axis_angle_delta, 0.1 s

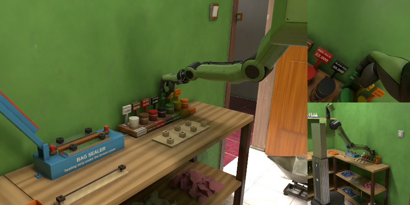R 679 -343 916, 36 -17 -92, 91 -16 39, 4, tips 15 36 124, 23 54 126, 7 56 125, -10 43 56. Base. Camera -66 843 1320, 54 -79 -30, -82 -57 1

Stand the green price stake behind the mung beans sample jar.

position: 0.2 0.0 -0.2; rotation: -0.24 -0.91 0.32 3.1; gripper: 0.0; thumb: 0.1 1.0 -0.3; index: -0.1 -0.6 -0.2; middle: -0.1 -0.4 -0.2; ring: 0.0 0.0 0.0
